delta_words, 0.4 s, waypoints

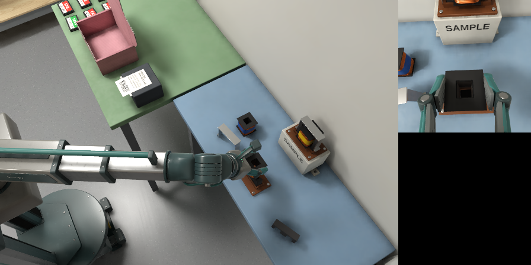R 132 955 404, 64 69 35, 48 0 -88, 50. Camera 1060, -4 88 47, 100 4 0

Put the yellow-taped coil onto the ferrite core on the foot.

R left 1 down 4 tipaway 0 close 10
